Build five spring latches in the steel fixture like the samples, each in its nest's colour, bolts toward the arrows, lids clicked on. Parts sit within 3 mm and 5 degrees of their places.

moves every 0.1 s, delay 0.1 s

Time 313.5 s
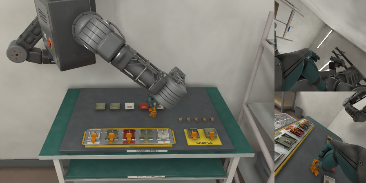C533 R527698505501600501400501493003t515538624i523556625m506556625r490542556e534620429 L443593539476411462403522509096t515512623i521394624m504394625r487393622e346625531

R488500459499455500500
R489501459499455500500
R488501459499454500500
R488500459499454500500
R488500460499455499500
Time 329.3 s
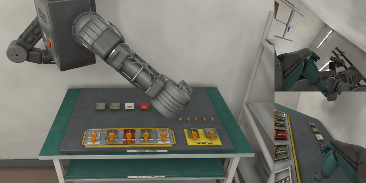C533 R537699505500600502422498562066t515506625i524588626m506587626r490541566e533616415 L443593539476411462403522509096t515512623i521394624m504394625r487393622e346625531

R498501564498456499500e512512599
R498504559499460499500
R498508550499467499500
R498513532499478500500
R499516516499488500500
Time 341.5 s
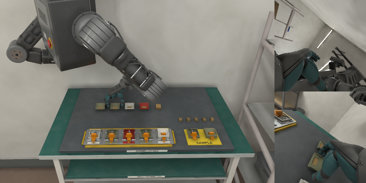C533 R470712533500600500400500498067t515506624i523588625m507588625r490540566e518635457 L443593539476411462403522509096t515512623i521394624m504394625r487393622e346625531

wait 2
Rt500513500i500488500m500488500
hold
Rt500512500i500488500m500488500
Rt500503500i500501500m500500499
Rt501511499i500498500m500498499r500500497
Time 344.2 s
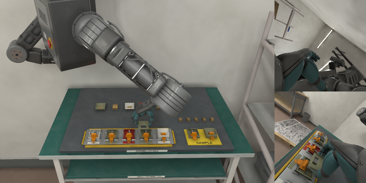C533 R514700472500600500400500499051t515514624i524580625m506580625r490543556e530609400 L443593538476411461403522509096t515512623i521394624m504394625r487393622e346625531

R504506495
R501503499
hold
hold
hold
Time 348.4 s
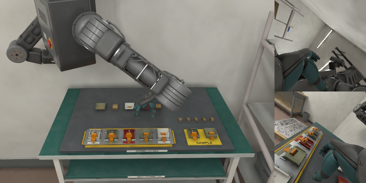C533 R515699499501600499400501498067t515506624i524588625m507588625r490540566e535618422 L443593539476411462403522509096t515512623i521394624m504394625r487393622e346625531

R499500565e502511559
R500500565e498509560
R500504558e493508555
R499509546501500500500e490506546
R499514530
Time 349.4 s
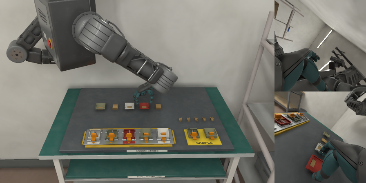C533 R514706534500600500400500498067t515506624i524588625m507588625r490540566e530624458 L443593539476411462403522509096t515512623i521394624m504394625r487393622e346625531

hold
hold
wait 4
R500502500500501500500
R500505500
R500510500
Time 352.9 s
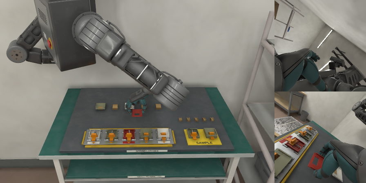C533 R501699493501600500400501499051t515514624i524580626m506580625r490542556e533617416 L443593539476411461403522509096t515512623i521394624m504394625r487393622e346625531

R481502443
R483505451
R488507465
R493509480
R497508492499500501500
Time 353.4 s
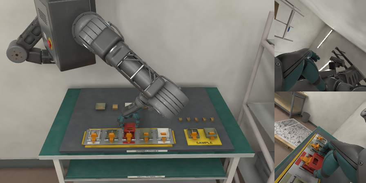C533 R494702471501600500400501499051t514514624i524580626m506580625r490542556e528611398 L443593539476411461403522509096t515512623i521394624m504394625r487393622e346625531

R499505498
hold
hold
R501500500
hold
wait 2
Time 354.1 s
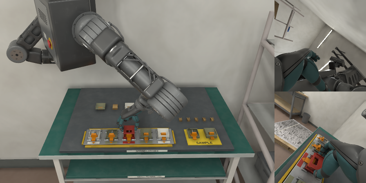C533 R493703470500600499400500499051t514514624i524580626m506580625r490542556e528611398 L443593539476411462403522509096t515512623i521394624m504394625r487393622e346625531

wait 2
R500501500
R499502500499500499500
R499506500
R499508500
R500510500t502518498i499491499r499501499
R500509500
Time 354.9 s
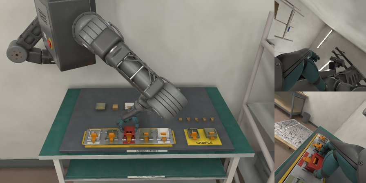C533 R493706470501600499400501499051t514514624i524580626m506580625r490542556e527613399 L443593539476411462403522509096t515512623i521394624m504394625r487393622e346625531

R500507500
R499504500
hold
hold
hold
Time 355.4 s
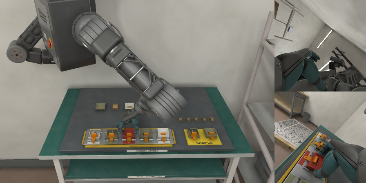C533 R493708470501600499400501499051t515513625i524580625m506580625r489543555e527614400 L443593539476411462403522509096t515512623i521394624m504394625r487393622e346625531

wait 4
Rt500510499i500496499m500496499
Rt500499500i500499500m500499500
Rt500498500i500502500m500502500
Rt500496500i500504500m500504500
Rt500493500i500508500m500508500r500499502
Rr500499505
Rt500496500i500504500m500504500
Rr501499505
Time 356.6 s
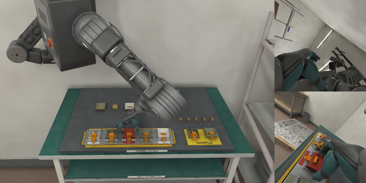C533 R493708470501600499400501499067t515505625i524588625m506588625r489542559e527614400 L443593539476411462403522509096t515512623i521394624m504394625r487393622e346625531

R500498500t500501500r501499505
R501495500
R499489502r500499504
R496482506e505494501
R488480516
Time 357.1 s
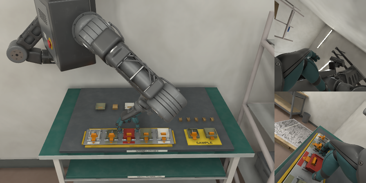C533 R492704471501600499400501499067t515506625i524588625m506588625r490541566e528612400 L443593539476411462403522509096t515512623i521394624m504394625r487393622e346625531

R480484530
R470491543
R465497550
R462499553
R461500554501500500500
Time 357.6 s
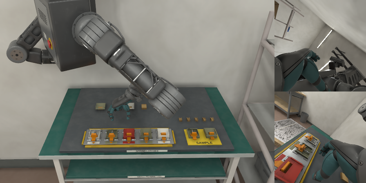C533 R477699493501600498400501499067t515506625i524588625m506588625r490540566e529624418 L443593539476411462403522509096t515512623i521394624m504394625r487393622e346625531

R461500554
R462499554e488521557
R462499554e484517558
R463500553e480515556
R466504546501500501500
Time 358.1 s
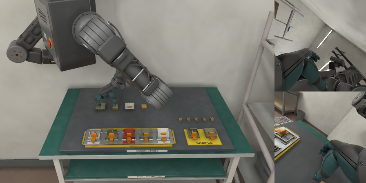C533 R457699521501600499400501499067t515506625i524588625m506588625r490540566e520635448 L443593539476411462403522509096t515512623i521394624m504394625r487393622e346625531

R474509537
R483513524501500500500
R492516512
R497514503
R500508500
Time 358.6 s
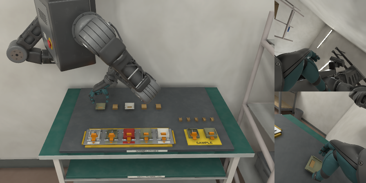C533 R448706532500600499400500498067t515506625i524588625m506588625r490540566e512639460 L443593539476411462403522509096t515512623i521394624m504394625r487393622e346625531

hold
hold
R500500500
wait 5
R500502500
R500505500
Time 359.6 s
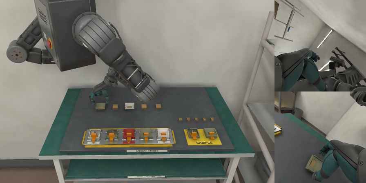C533 R448707533500600500400500498067t515506625i524588625m506588625r490540566e512639460 L443593539476411462403522509096t515512623i521394624m504394625r487393622e346625531

R500510500
R500513500
R500511499
R499507499
R500503500
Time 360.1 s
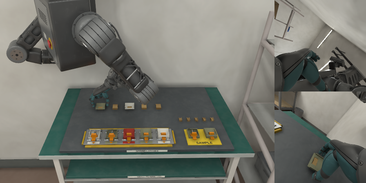C533 R448712532500600500400500498067t515506625i524588625m506588625r490540566e510640460 L443593539476411462403522509096t515512623i521394624m504394625r487393622e346625531

hold
hold
hold
Rt500505500i500494500m500494500
Rt500511500i500488500m500488500
Rt500511500i500488500m500488500
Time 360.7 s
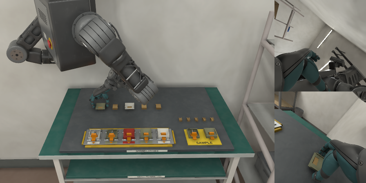C533 R448712532500600500400500498062t515508625i524585625m506585625r490540566e510640460 L443593539476411462403522509096t515512623i521394624m504394625r487393622e346625531

Rt500500499i500500499m500499500
Rt500505499i500500499m500500499r500500499
Rt501513499i499497500m500497499r500500497
Rt501517499i499493500m500493499
Ri499492500m500493499r500500497
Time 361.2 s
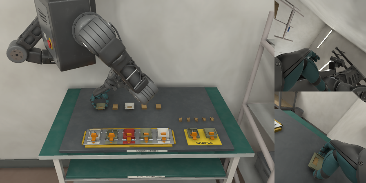C533 R448712532500600500400500498052t515514624i524581625m506581625r490540564e510640460 L443593539476411462403522509096t515512623i521394624m504394625r487393622e346625531

Rt501516498i500488499m500489498r500500497
R500497500t501517498
R500492499r500500497
R502483494t501518497i499490499r500501497
R505475486
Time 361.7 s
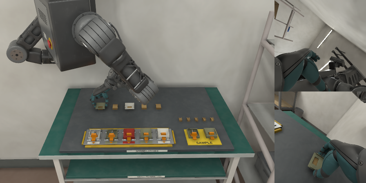C533 R448710532500600500400500498051t515513625i524579626m507579625r490541560e512640459 L443593539476411462403522509096t515512623i521394624m504394625r487393622e346625531

R511474471r500501497
R516478457
R520487445
R521495440r500501499
R522499438
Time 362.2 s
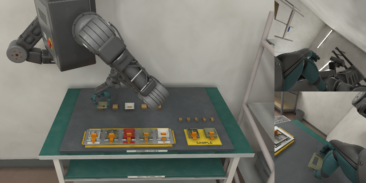C533 R456699512500600500400500499051t515513624i524579626m507579625r490542557e523634436 L443593539476411461403522509096t515512623i521394624m504394625r487393622e346625531

R522500438
R522501438e509471442
R521502440
R519504448
R515506457
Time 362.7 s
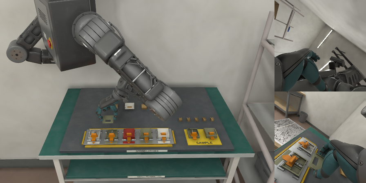C533 R468699480500600500400500499051t515513624i524579626m507579625r490543556e527619406 L443593539476411461403522509096t515512623i521394624m504394625r487393622e346625531

R509508473
R505509486
R502507496
hold
R500501500
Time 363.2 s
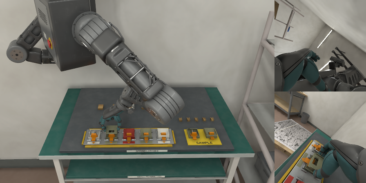C533 R471703469500600500400500499051t515513624i524579626m507579625r490543556e526616400 L443593539476411461403522509096t515512623i521394624m504394625r487393622e346625531

hold
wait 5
R500501500
R499503500
R499506500
R499508500500500501500
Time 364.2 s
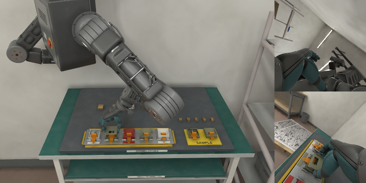C533 R471704469500600500400500499051t515513624i524579626m507579625r490543556e525617401 L443593539476411462403522509096t515512623i521394624m504394625r487393622e346625531

R500509500
R500509500
R500507500
R500504500
hold
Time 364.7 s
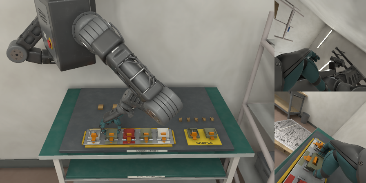C533 R471708469499600500400499499051t515513624i524579626m507579625r490543556e525618402 L443593539476411462403522509096t515512623i521394624m504394625r487393622e346625531

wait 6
Rt501509499i500495499m500495499
Rt500499500i500499500m500499500
Rt500498500i500502500m500502500
Rt500496500i500505500m500505500
Rt500494500i500509500m500509500r500499502
Rt500494500m500507500r500499505
Rt500497500i500504500r500497506
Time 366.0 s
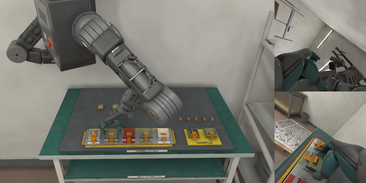C533 R471708469500600500400500499066t515506624i524587626m507587625r490542558e525618402 L443593539476411462403522509096t515512623i521394624m504394625r487393622e346625531

Rr500498506
R500498500r500499505
R500495500
R501489504
R503481509r500500501
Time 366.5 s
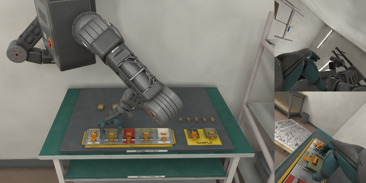C533 R471706470499600500400499499067t515506624i524588626m507588625r490540565e525617401 L443593539476411462403522509096t515512623i521394624m504394625r487393622e346625531

R507479521
R513484537
R518491552
R521497560
R521499563e510514554
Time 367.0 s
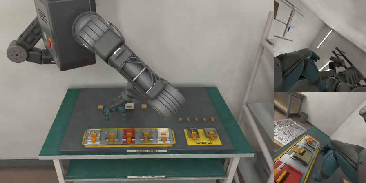C533 R478699491499600500400499498067t515506624i524588626m507588625r490540566e529622416 L443593539476411462403522509096t515512623i521394624m504394625r487393622e346625531

R521500564e508511557
R522500565500500499500
R522501563
R519503557
R516508548
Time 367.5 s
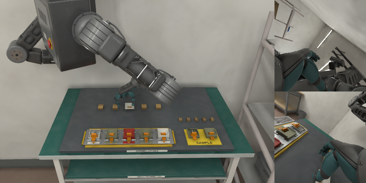C533 R489700524500600499400500498067t515506624i524588626m507588625r490540566e530626446 L443593539476411462403522509096t515512623i521394624m504394625r487393622e346625531

R511513533
R506516517
R503514506
R501509501
R500504500
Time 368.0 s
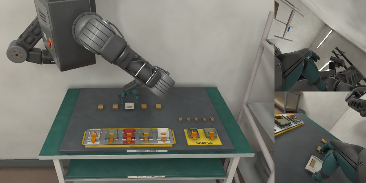C533 R492706533500600499400500498067t515506624i524588626m507588625r490540566e526629456 L443593539476411462403522509096t515512623i521394624m504394625r487393622e346625531

hold
hold
R500500500
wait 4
R500502500
R500505500
R499509500
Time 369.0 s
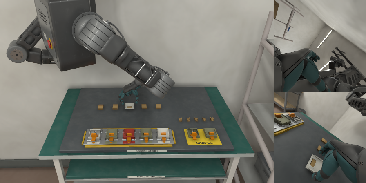C533 R492707533500600500400500499067t515506624i524588626m507588625r490540566e526629456 L443593539476411462403522509096t515512623i521394624m504394625r487393622e346625531

R499512500501500500500
R500511500
R501507499
R500503500
hold
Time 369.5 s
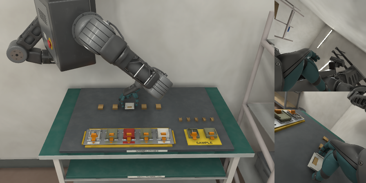C533 R492712533500600501400500499067t515506624i524588626m507588625r490540566e524630456 L443593539476411462403522509096t515512623i521394624m504394625r487393622e346625531

hold
hold
Rt500506500i500494500m500494500
Rt500512500i500488500m500488500
Rt500512500m500488500
Rt500501500i499500500m500499500
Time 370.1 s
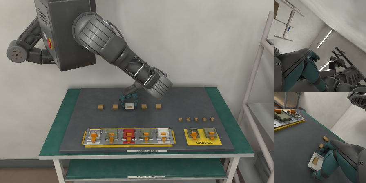C533 R492712533500600501400500498053t515512625i524580626m507580626r490540566e524630456 L443593539476411462403522509096t515512623i521394624m504394625r487393622e346625531

Rt500507499i499499499m499499499r500500499
Rt501514498i499496499m499496498r500500497
Rt501517498i499492499m500493498
Rr500500497
Rt500517498i499489499m500490498r500500497
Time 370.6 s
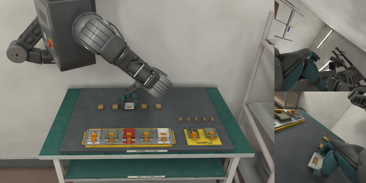C533 R492712533500600501400500499051t515514624i523581625m506581625r490540563e524630456 L443593539476411462403522509096t515512623i521394624m504394625r487393622e346625531

R500496500
R499491499i500490499r500500497
R496481493
R491473485r500501497e513490482
R481474470
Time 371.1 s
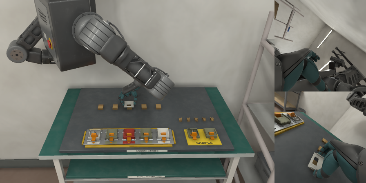C533 R490704530500600501400500499051t515514624i524579625m506580625r490540559e528628452 L443593539476411461403522509096t515512623i521394624m504394625r487393622e346625531

R471481456
R463491446t502518497r500501499
R461497444
R461499443
R461500442r500501499
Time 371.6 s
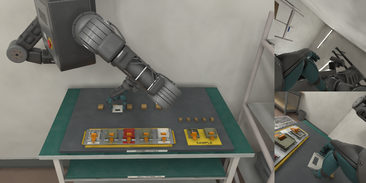C533 R472699503500600501400500499051t515514624i524580625m506580625r490542557e529627428 L443593539476411461403522509096t515512623i521394624m504394625r487393622e346625531

R461500442e493495460
R461500443
R463501447
R467504452
R477507466499499500500
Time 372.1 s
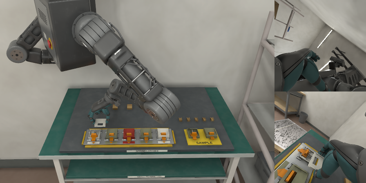C533 R453700474500600501400500499051t515514624i524580625m506580625r490543556e523624408 L443593539476411461403522509096t515512623i521394624m504394625r487393622e346625531

R486509480
R494508492
R498505498
R501502500
hold
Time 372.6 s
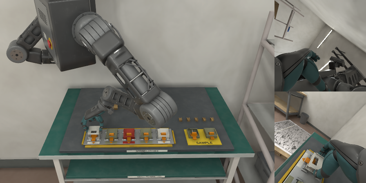C533 R449703469500600500400500498051t515514624i524580625m506580625r490543556e521625405 L443593539476411462403522509096t515512623i521394624m504394625r487393622e346625531

hold
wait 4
R499501501
R499503501
R499506500500501499500
R500508500
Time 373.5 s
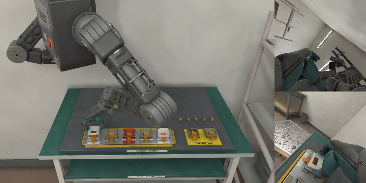C533 R449704469500600500400500498051t515514624i524580625m506580625r490543556e521625406 L443593539476411462403522509096t515512623i521394624m504394625r487393622e346625531

R500509500
R500509500
R500507500
hold
R500501500
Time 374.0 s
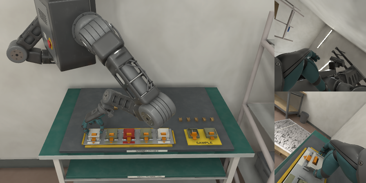C533 R449708469501600500400501499051t515514624i524580625m506580625r490543556e520626406 L443593539476411462403522509096t515512623i521394624m504394625r487393622e346625531

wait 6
Rt500509499i499496500m500496500
Rt500499500i500499500m500499500
Rt500498500i500502500m500502500
Rt500496500i500504500m500504500
Ri500504500m500504500
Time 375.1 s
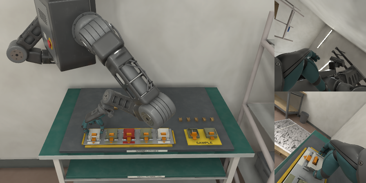C533 R449708469501600500400501499056t515511624i524582625m507582625r490543556e520626406 L443593539476411462403522509096t515512623i521394624m504394625r487393622e346625531

hold
Rr500499504
Rr500499505
R500499500r500499505
R500497500r500499506
